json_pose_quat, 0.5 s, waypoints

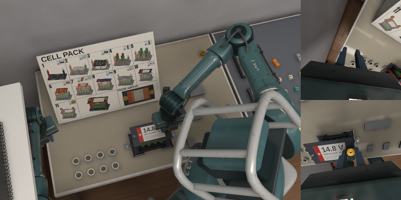R 324 -84 902, 0 1 -100, -38 -93 0, 24. L 568 273 917, 0 0 -100, -20 -98 0, 26. Base. Camera 11 309 2144, 32 -31 -90, -67 -74 2
{"right": {"position": [0.324, -0.084, 0.902], "rotation": [0.002, -0.981, 0.193, 0.001], "gripper": 0.024}, "left": {"position": [0.568, 0.273, 0.917], "rotation": [0.001, -0.995, 0.103, 0.003], "gripper": 0.026}, "base": [0.000, 0.000, 0.000]}

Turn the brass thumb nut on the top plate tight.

{"right": {"position": [0.324, -0.083, 0.902], "rotation": [0.002, -0.940, 0.342, 0.002], "gripper": 0.000}}
